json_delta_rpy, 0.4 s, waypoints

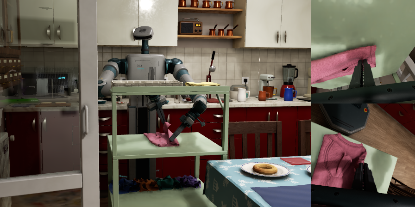R 520 48 901, -21 39 -90, -15 89 42, 3. L 774 41 836, 1 -67 -74, 99 -8 9, 3. Base. Camera 2793 -467 1301, -97 20 -12, 20 98 1

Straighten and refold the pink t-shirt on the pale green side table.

{"right": {"position": {"x": 1.1, "y": -37.1, "z": -24.0}, "rotation": {"roll": 3.2, "pitch": 0.7, "yaw": 10.7}, "grip": 0.01}, "left": {"position": {"x": 0.2, "y": -4.1, "z": -2.0}, "grip": 0.01}, "base": {"forward": 0.0, "left": 0.1, "turn_left": 0.0}}
